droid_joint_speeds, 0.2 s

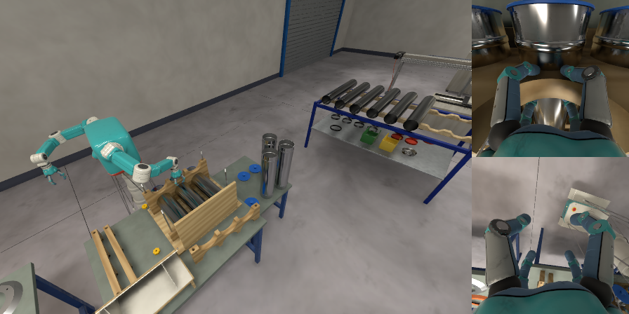R joints 69 40 -63 99 -102 94 99, 451 -137 415, 0 0 -100, -87 49 0, 79, tips 0 -46 123, 47 0 123, 0 46 123, -47 0 123. L joints 153 131 55 112 -74 -66 -168, -275 436 328, 0 0 -100, -66 -75 0, 47, tips 0 30 122, 30 0 123, 0 -31 122, -31 0 122. Torso joints 500. Base. Camera 22 1598 1464, -47 -61 -64, -77 63 -4

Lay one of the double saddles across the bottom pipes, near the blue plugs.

[0.00, 0.00, 0.00, 0.01, 0.00, 0.00, 0.01, 0.37, 0.000, 0.000, 0.000, 0.000, 0.000, 0.000, 0.000, 0.000, 0.000, 0.000, 0.000, 0.000, 0.01, 0.02, 0.01, -0.03, 0.01, 0.01, 0.01, 0.73, 0.000, 0.128, 0.059, 0.165, 0.000, 0.094, 0.010, -0.170, 0.099, -0.164, 0.000, 0.091, 0.000, 0.000, 0.000, 0.00]
